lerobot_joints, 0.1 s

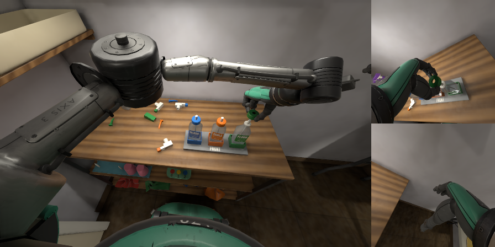R joints 68 88 -40 97 80 -76 18, 490 -498 351, 0 0 -100, 99 -17 0, 96, tips 15 -12 123, 21 106 124, 4 106 125, -13 107 122, -28 104 102. L joints 100 -14 -94 76 59 -96 104, 451 -195 224, 0 0 -100, -97 -25 0, 28, tips 15 -24 124, 25 -67 126, 7 -68 125, -10 -42 56, -22 -42 51. Torso joints 260. Base. Camera 126 9 547, 62 8 -78, 11 -99 -1
{"right_j1.pos": 67.6, "right_j2.pos": 87.7, "right_j3.pos": -39.8, "right_j4.pos": 96.7, "right_j5.pos": 80.0, "right_j6.pos": -76.5, "right_j7.pos": 17.9, "right_grip.pos": 100, "right_thumb_x.pos": 15.0, "right_thumb_y.pos": -12.0, "right_thumb_z.pos": 123.1, "right_index_x.pos": 21.1, "right_index_y.pos": 105.6, "right_index_z.pos": 124.2, "right_middle_x.pos": 4.0, "right_middle_y.pos": 106.3, "right_middle_z.pos": 125.3, "right_ring_x.pos": -12.5, "right_ring_y.pos": 106.7, "right_ring_z.pos": 121.6, "right_little_x.pos": -28.1, "right_little_y.pos": 104.4, "right_little_z.pos": 102.2, "left_j1.pos": 100.4, "left_j2.pos": -14.3, "left_j3.pos": -93.9, "left_j4.pos": 76.0, "left_j5.pos": 59.4, "left_j6.pos": -95.7, "left_j7.pos": 104.1, "left_grip.pos": 29, "left_thumb_x.pos": 15.5, "left_thumb_y.pos": -24.5, "left_thumb_z.pos": 124.0, "left_index_x.pos": 24.6, "left_index_y.pos": -66.9, "left_index_z.pos": 125.5, "left_middle_x.pos": 6.6, "left_middle_y.pos": -67.9, "left_middle_z.pos": 124.7, "left_ring_x.pos": -10.0, "left_ring_y.pos": -42.2, "left_ring_z.pos": 55.9, "left_little_x.pos": -21.9, "left_little_y.pos": -41.6, "left_little_z.pos": 50.7, "t1.pos": 260.3, "forward.pos": 0.0, "left.pos": 0.0, "turn_left.pos": 0.0}

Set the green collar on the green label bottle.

{"right_j1.pos": 67.6, "right_j2.pos": 87.7, "right_j3.pos": -39.8, "right_j4.pos": 96.7, "right_j5.pos": 80.0, "right_j6.pos": -76.5, "right_j7.pos": 17.9, "right_grip.pos": 100, "right_thumb_x.pos": 14.9, "right_thumb_y.pos": -12.0, "right_thumb_z.pos": 123.1, "right_index_x.pos": 21.1, "right_index_y.pos": 105.6, "right_index_z.pos": 124.3, "right_middle_x.pos": 3.9, "right_middle_y.pos": 106.3, "right_middle_z.pos": 125.3, "right_ring_x.pos": -12.6, "right_ring_y.pos": 106.7, "right_ring_z.pos": 121.6, "right_little_x.pos": -28.2, "right_little_y.pos": 104.3, "right_little_z.pos": 102.2, "left_j1.pos": 100.4, "left_j2.pos": -14.3, "left_j3.pos": -93.7, "left_j4.pos": 75.8, "left_j5.pos": 59.6, "left_j6.pos": -95.8, "left_j7.pos": 103.9, "left_grip.pos": 14, "left_thumb_x.pos": 17.2, "left_thumb_y.pos": -46.2, "left_thumb_z.pos": 117.4, "left_index_x.pos": 21.8, "left_index_y.pos": -55.0, "left_index_z.pos": 122.1, "left_middle_x.pos": 6.3, "left_middle_y.pos": -58.1, "left_middle_z.pos": 121.4, "left_ring_x.pos": -10.5, "left_ring_y.pos": -41.7, "left_ring_z.pos": 56.5, "left_little_x.pos": -21.2, "left_little_y.pos": -40.8, "left_little_z.pos": 51.3, "t1.pos": 260.4, "forward.pos": 0.0, "left.pos": -0.1, "turn_left.pos": 0.0}
